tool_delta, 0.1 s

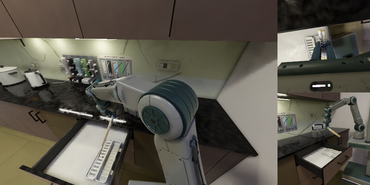R -159 441 414, 18 96 21, 95 -11 -30, 12. Base. Camera 1469, 0 54 84, 100 0 0

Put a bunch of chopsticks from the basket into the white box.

R464492543501484498497 B500500500
